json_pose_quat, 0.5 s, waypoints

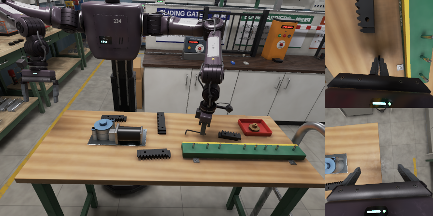R 453 -249 168, 37 0 -93, 0 -100 0, 110. L 472 454 31, 0 0 -100, 95 -31 0, 5. Base. Camera 1147 228 587, -84 4 -54, 2 100 5
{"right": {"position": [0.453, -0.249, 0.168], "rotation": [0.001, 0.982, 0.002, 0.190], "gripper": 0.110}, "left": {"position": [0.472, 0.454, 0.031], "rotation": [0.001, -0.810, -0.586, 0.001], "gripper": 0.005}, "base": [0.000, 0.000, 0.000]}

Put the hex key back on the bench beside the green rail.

{"right": {"position": [0.452, -0.249, 0.168]}, "left": {"position": [0.472, 0.454, 0.012], "rotation": [0.000, -0.810, -0.587, 0.001], "gripper": 0.000}}
